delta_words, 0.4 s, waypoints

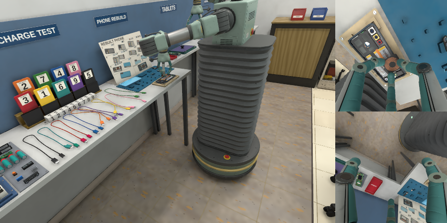R 216 229 1582, 0 100 0, -54 0 -84, 142, tips 0 -82 147, 71 41 147, -71 41 147. L -57 466 1231, -1 100 0, -83 -1 56, 33, tips 0 23 147, 22 -12 147, -22 -12 146. Base. Camera 1310, -4 54 84, 100 8 0

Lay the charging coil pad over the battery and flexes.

R right 0 tipaway 0 L right 16 down 3 near 22 ccw 1 close 15t500499501i497501499m503501499 B500500500
